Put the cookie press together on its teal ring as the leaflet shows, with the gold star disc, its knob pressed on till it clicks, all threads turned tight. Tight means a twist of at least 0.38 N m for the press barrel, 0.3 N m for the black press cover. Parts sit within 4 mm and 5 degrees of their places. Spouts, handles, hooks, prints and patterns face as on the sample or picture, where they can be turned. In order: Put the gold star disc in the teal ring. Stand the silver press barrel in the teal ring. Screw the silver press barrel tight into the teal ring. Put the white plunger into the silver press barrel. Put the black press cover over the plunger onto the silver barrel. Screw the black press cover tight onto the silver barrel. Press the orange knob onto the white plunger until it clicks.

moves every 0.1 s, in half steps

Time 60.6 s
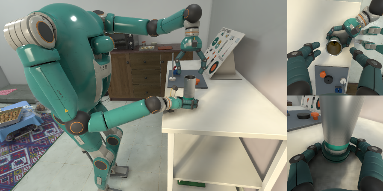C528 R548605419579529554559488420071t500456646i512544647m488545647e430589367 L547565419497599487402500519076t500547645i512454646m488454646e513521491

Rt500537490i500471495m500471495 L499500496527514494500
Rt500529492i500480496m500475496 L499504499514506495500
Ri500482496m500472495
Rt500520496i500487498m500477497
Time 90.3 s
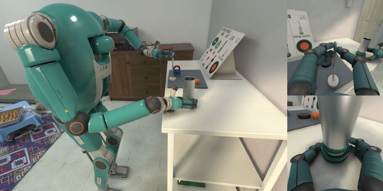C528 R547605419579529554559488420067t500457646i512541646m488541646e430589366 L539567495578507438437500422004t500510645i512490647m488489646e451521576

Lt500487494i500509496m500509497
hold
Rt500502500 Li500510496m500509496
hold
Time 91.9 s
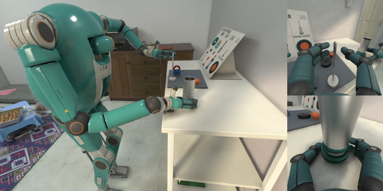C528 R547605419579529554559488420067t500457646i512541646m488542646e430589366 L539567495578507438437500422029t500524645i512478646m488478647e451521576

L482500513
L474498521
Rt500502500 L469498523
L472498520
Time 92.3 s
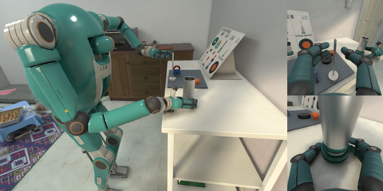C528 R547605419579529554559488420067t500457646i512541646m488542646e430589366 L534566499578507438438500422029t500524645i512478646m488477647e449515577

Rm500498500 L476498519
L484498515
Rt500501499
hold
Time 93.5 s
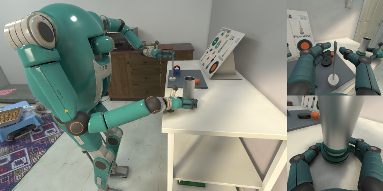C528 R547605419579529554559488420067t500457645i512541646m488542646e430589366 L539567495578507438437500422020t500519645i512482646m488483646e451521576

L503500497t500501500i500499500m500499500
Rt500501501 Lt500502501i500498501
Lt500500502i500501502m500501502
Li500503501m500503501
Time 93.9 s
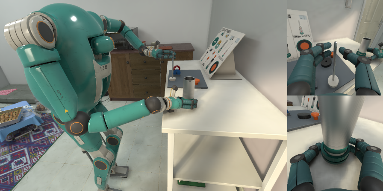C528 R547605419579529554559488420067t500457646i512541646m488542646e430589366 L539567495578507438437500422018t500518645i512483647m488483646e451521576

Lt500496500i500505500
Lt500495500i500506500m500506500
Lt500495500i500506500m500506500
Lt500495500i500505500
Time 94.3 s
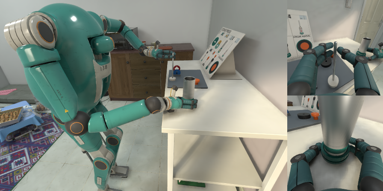C528 R547605419579529554559488420067t500457646i512541646m488542646e430589366 L539567495578507438437500422007t500513645i512489647m488489647e451521576

Lt500495500i500506500m500506500
Lt500499499i500502499m500502499
Rt500501499 Lt500494497i500505497m500505497
Lt500490495i500508496m500509496
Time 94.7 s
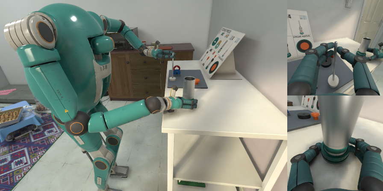C528 R547605419579529554559488420067t500457646i512541646m488542646e430589366 L539567495578507438437500422004t500512646i512491647m488491647e451521576

Lt500486493i500510495m500511495
Lt500487494i500509496m500510496
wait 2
Lt500494497i500504498m500505498
Rm500497500 Lt500501500i500501500m500501500
Lt500502500i500499500m500498500
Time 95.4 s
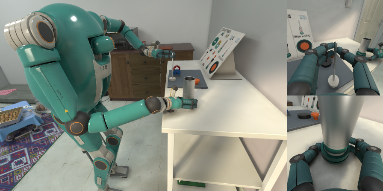C528 R547605419579529554559488420067t500457645i512541646m488542646e430589366 L539567495578507438437500422003t500511645i512491646m488491647e451521576

Lt500502500i500497500m500497500
Lt500502500i500496500m500496500
Rt500502501
hold
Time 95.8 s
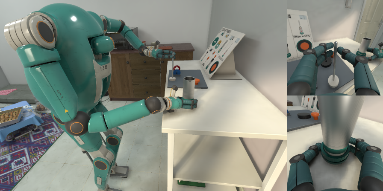C528 R547605419579529554559488420067t500457645i512541646m488541646e430589366 L539567495578507438437500422009t500514645i512488646m488488647e451521576

Li500498500m500498500
Rm500498500
Lt500501500
Li500499500
L497500503
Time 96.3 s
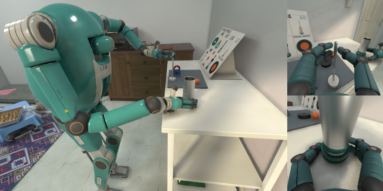C528 R547605419579529554559488420066t500458646i512541646m488541646e430589366 L539567495578507438437500422012t500515645i512486646m488486647e451521576

Rt500501499 Lt500496500i500505500m500505500
L499500501i500505500
Lm500506500
Li500505500m500506500
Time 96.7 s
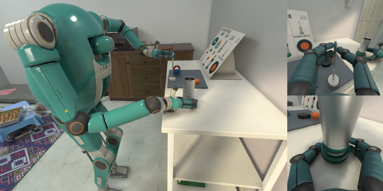C528 R547605419579529554559488420067t500457645i512541646m488541646e430589366 L539567495578507438437500422006t500512645i512489647m488489647e451521576

Lt500498499i500502499m500502499
Lt500493497i500505498m500505497
Lt500488494i500508496m500508495
Lt500487494i500509496m500509496
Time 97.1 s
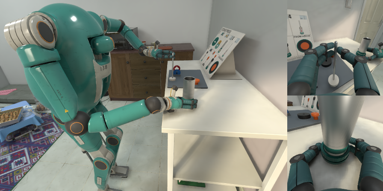C528 R547605419579529554559488420067t500457645i512541646m488541646e430589366 L539567495578507438437500422004t500512645i512491646m488491646e451521576

Lm500509496
hold
hold
L499480499
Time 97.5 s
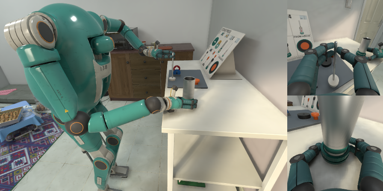C528 R547605419579529554559488420067t500457645i512541646m488541646e430589366 L539567495578507438437500422003t500511645i512491646m488491646e451521576

L500458497
L503438486500502500500
Rt500502501 L507430469500506500500
L515430443500512500500
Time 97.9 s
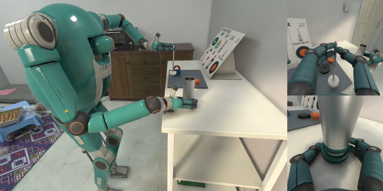C528 R547605419579529554559488420066t500457646i512541646m488541646e430589366 L540553490576507435435500424003t500511645i512491646m488491646e452511576

L521440422500518500500e536508489
L525446412499520501500
Rm500498500 L525448409500520500500
L524450408500520500500
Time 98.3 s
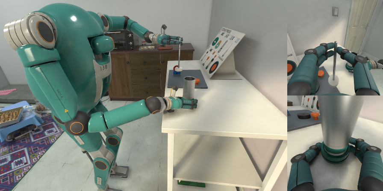C528 R547605419579529554559488420066t500458646i512541646m488542646e430589366 L545541470565507425424500434003t500511645i512491646m488491646e462515573

L524450408500520500500
Rt500501499 L524454405500520500500
Rm500498500 L527460402500520500500
L529470401500520500500
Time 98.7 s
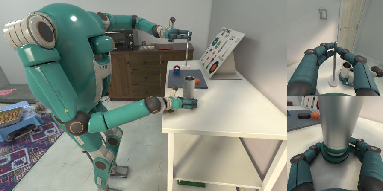C528 R547605419579529554559488420066t500458645i512541646m488542646e430589366 L551532449553507415415500447003t500511645i512491646m488491646e480515563

L529480401500520500500
L526488406500518500500
L522496417500514500500
L517500438500510500500
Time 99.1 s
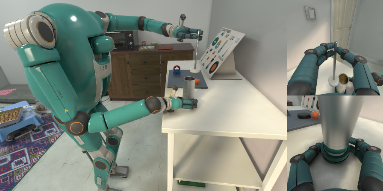C528 R547605419579529554559488420067t500457645i512541646m488542646e430589366 L556531429542507409409500458003t500511645i512491646m488491646e495518549

L512500459500508500500
L507500480
hold
hold
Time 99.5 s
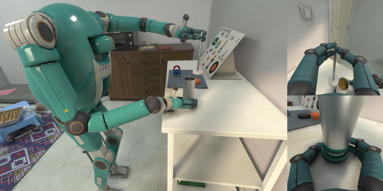C528 R547605419579529554559488420066t500457645i512541646m488542646e430589366 L557531425539507408408500461003t500511645i512491646m488491646e498520544

hold
L482500495
L465502488
L455504484
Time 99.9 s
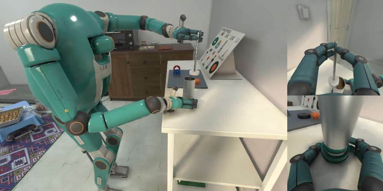C528 R547605419579529554559488420066t500457645i512541646m488542646e430589366 L552531423539507408408500460003t500511645i512491646m488491646e498517544

L455508487501500499500
L468514491
L486518497
L496522498
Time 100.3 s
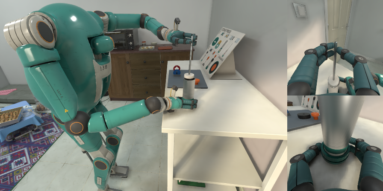C528 R547605419579529554559488420066t500457645i512541646m488542646e430589366 L546534422540507408408500460003t500511645i512491646m488491646e499514544

L499524499
Rt500501501 L500538500
L501560501
L503588503
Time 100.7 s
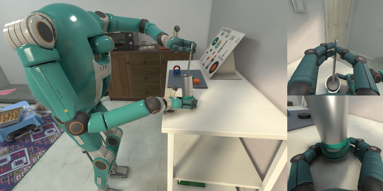C528 R547605419579529554559488420066t500457646i512541646m488541646e430589366 L546544422539507408408500461003t500511645i512491646m488491646e498522544

L503582500
Rm500499500 L501584501
L501576501
Rt500501499 L501560501
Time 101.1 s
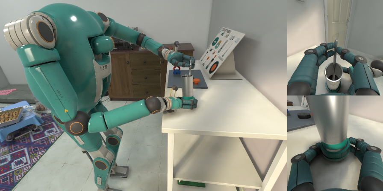C528 R547605419579529554559488420066t500457646i512541646m488541646e430589366 L546561422539507408408500461003t500511645i512491646m488491646e491544542

Rm500500499 L501544501
L500530500
L500522500t500491497i500507497m500507498
Lt500497499i500502499m500502499
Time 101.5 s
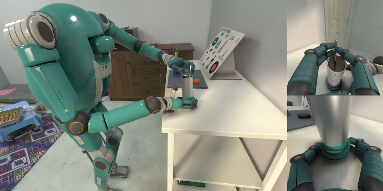C528 R547605419579529554559489420067t500457645i512541646m488542645e430589366 L547566422539507408408501461003t500511645i512491646m488491647e485555539

L500508500t500501500i500499500m500499500
Rt500502500m500499501 Lt500502500i500498500m500498500
Lt500503500i500497500m500497500
Lt500503500i500497500m500497500
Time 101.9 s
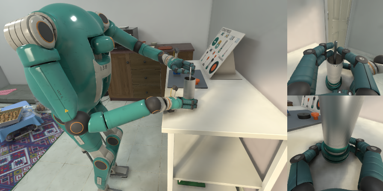C528 R547605419579529554559488420067t500458645i512541646m488543646e430589366 L547567422539507408408500461009t500514645i512488646m488488647e485556539

hold
Rm500498500 Lt500501500i500497500m500497500
Rt500501500
Lt500501500
Rm500497500
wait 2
L494496517503508500500t500508500i500491500m500491500e488504511
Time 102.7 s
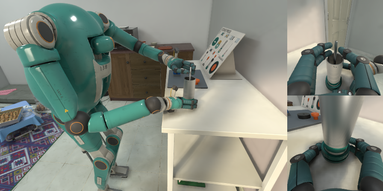C528 R547605419579529554559488420067t500458645i512541646m488542646e430589366 L547567422539507408408500461014t500516645i512485646m488485647e485555539

L488494538507516505500t500517500i500483500m500483500
Rm500497499 L489494559515520513500t500524500i500476500m500476500
L495498572526520522500t500526500i500474500m500474500
L511508571534514534500
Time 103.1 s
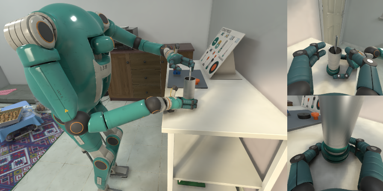C528 R547605419579529554559488420067t500458645i512541646m488542646e430589366 L544566433525521406404495473057t500538646i512464647m488464647e484548548

Rm500497500 L525520569541502542500
L532522571545494543500
L533524572548490540500
L534526569549488539500
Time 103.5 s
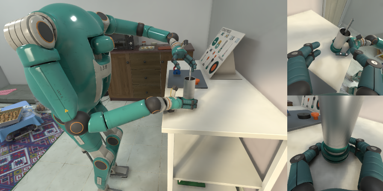C528 R547605419579529554559488420067t500458645i512541646m488542646e430589366 L550572450515557419410475466078t500548645i512453646m488453647e491525551

L534526569549484536500
L534526569551480532500
L532526568551478529500
L532528565551476524500e533462456
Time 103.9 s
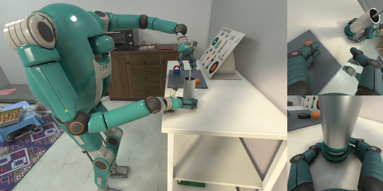C528 R547605419579529554559488420067t500458645i512541646m488542646e430589366 L557579466506585448423471443078t500548645i512453646m488453647e498514545

L532528568553476519500e533468451
Rm500496500 L532528568553474517500e534478448
L531536564552474512500e531490445
L523544549542478508500
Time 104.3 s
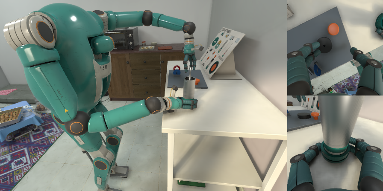C528 R547605419579529554559488420066t500458645i512541646m488542646e430589366 L564586483501599486440489421078t500548645i512453646m488453647e505510534

L517546533530484503500
Rm500497500 L508548517515492502500
L503538506
L499524501
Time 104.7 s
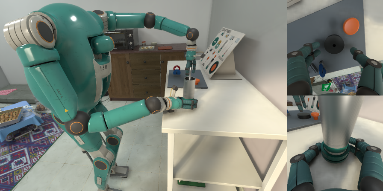C528 R547605419579529554559488420067t500457645i512541646m488541646e430589366 L567595488499600500446499416078t500548645i512453646m488453647e508513528

L500508500
hold
hold
L500514500t500496500i500503500m500503500
L500528500t500493500i500505500m500504500
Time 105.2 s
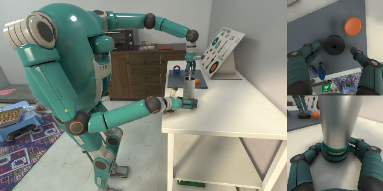C528 R547605419579529554559488420067t500457645i512541646m488541646e430589366 L567597488500600500446499416078t500548645i512453646m488453647e508515527

L499534501t500496500i500503500m500503500
L500528500501500499500t500493500i500506500m500505500
L500516500t500501500i500500501m500501500
Li500499500
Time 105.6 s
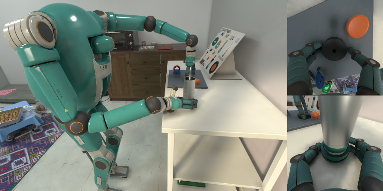C528 R547605419579529554559488420067t500457645i512541646m488541646e430589366 L566603488500600500446500416067t500542645i512458647m488458647e508518526

Li500498500m500499500
Lt500495500i500504500m500504500
Lt500495500i500505500m500505500
Lt500495500
L500502500t500495500i500505500m500505500
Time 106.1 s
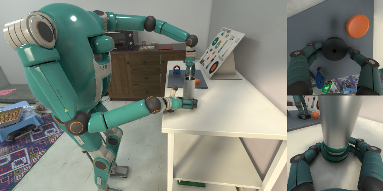C528 R547605419579529554559488420067t500457645i512541646m488541646e430589366 L566603488500600500446500416062t500539646i512461647m488460647e508518526

Lt500495500i500505500m500505500
Lt500499500i500505500m500505500
Lt500501500i500500499m500505500
Lm500505500
Li500499500m500505500
hold
Rt500502501 Lt500493499i500505500m500505499
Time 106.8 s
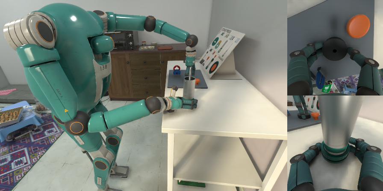C528 R547605419579529554559488420067t500457645i512541646m488541646e430589366 L567603488500600501446501416061t500539646i512461647m488462647e508518526

Lt500479495i500516497m500516497
Lt500466489i500526494m500526494
Rt500502500 Lt500464487i500529493m500530492
Rm500497500 Lt500463487i500530492m500531492
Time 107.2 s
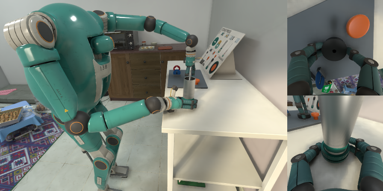C528 R547605419579529554559488420066t500458646i512541646m488542646e430589366 L566603488500600501446501416055t500535645i512463646m488463646e508518526

Rt500502499 Lt500464487i500531492m500532491
hold
hold
L500482500
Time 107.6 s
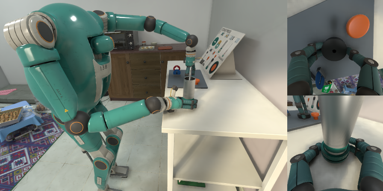C528 R547605419579529554559488420066t500458646i512541646m488542646e430589366 L566603488500600500446500416055t500535645i512463646m488463646e508518526

L499460499
L499438496499498499500e499460511
L495428483499496501500
L490422466499490501500
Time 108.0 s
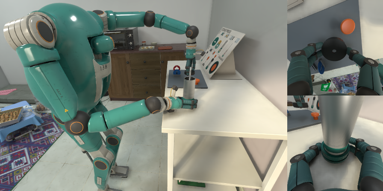C528 R547605419579529554559488420066t500458645i512541646m488542646e430589366 L566589485500600500448500414055t500535645i512463646m488463646e508511528

L483422445500484500500
L480424434501480501500
L478430428501478501500
L477436421500478500500e512464462
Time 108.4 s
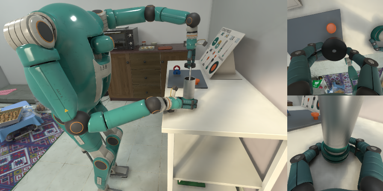C528 R547605419579529554559488420066t500458645i512541646m488542646e430589366 L561573470500600500462500407055t500535645i512463646m488463646e509503524

L476442417499478501500e512466457
L473448414500478503500e512474448
L472454410499476501500e511478444
L472460407500476500500e509480438
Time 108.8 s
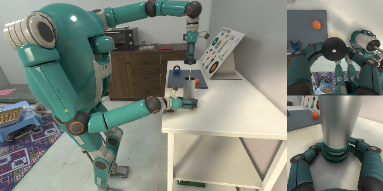C528 R547605419579529554559488420066t500458645i512541646m488542646e430589366 L556561451500600500479500402055t500535645i512463646m488463646e512496513

L472466407500478500500e507482431
L472470407499478501500e506484429
L472470407499478501500
L474474415501480501500
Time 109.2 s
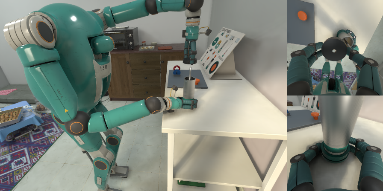C528 R547605419579529554559488420066t500458645i512541646m488542646e430589366 L550555430500600500496500400055t500535645i512463646m488463646e513493498

L478474425500484500500
L485492448500488500500
Rt500501500 L493508471500494500500
L498508489
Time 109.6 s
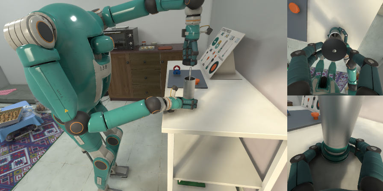C528 R547605419579529554559488420066t500458645i512541646m488542646e430589366 L547554420500600500503500400055t500535645i512463646m488463646e512492487

hold
L500500500
hold
L500502500500496500500
L506510500500484500500
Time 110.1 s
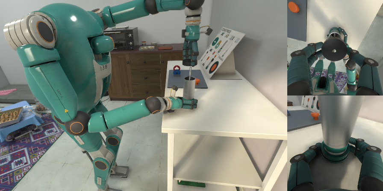C528 R547605419579529554559488420067t500457646i512541646m488542646e430589366 L547554420500600500506500400055t500535645i512463646m488463646e512492486

L510518499500474500500
L508524500500480500500
L503526500
L500524500
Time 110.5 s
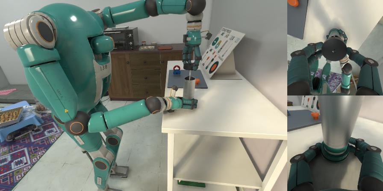C528 R547605419579529554559488420067t500457646i512541646m488542646e430589366 L548559420500600500517500402055t500535645i512463646m488463646e513495486

L500520500
L500518500
L500516500
Rt500502500
